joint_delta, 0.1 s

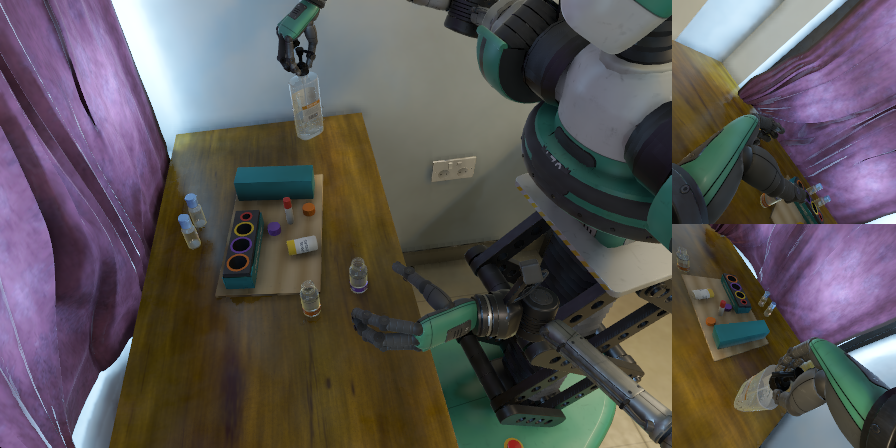R joints 146 111 -116 90 97 -81 -37, 379 -589 992, -1 1 -100, 94 33 0, 22, tips 13 27 124, 25 63 125, 5 65 126, -10 43 56, -22 42 51. L joints 31 58 -78 136 119 63 9, 408 50 948, 61 -80 2, -80 -61 0, 90, tips 15 6 124, 21 -99 125, 4 -99 125, -12 -100 122, -27 -97 106. Torso joints 237. Base. Camera 548 428 1508, -15 -68 -72, -96 27 -6

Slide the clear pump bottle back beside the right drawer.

R491501481481510520464485t503527490i497486495m500486494r500500500l500500500 L500500500500499500501501t500500500i500500499m500500500r500500500l499497499 B500500500
